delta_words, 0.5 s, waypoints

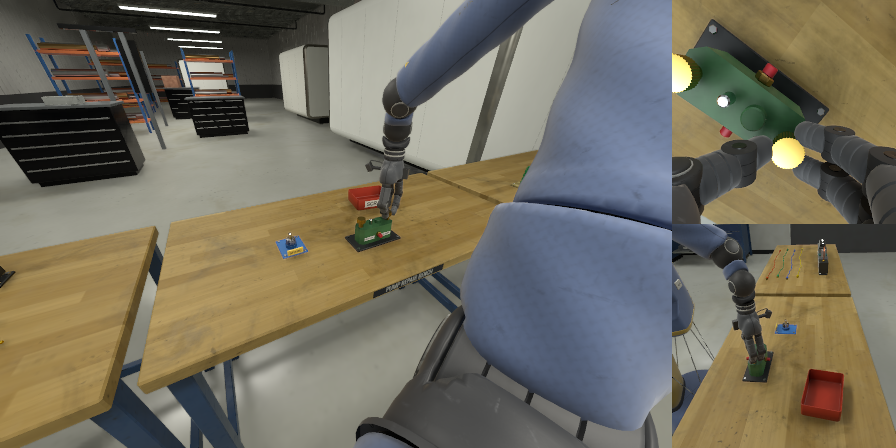R 172 375 698, 1 100 1, 50 -1 86, 15, tips 0 -19 176, 15 18 178, -15 18 178. Camera 475, 0 52 85, 100 0 0

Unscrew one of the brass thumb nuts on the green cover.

R up 3 cw 29 open 12t500493501i500507500m500507500
